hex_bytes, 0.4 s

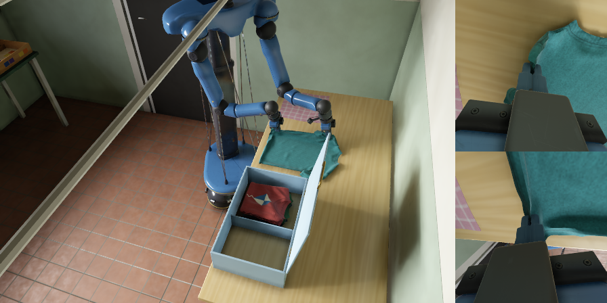R 210 1413 1606, 21 94 26, -31 32 -90, 3. L 490 1389 1506, 26 96 5, -32 14 -94, 4. Base. Camera 1469, -5 70 71, 100 7 0

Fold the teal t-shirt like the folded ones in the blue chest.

7FF97678C9FA7F5829FFF7EFA3180596988D830F99800800800
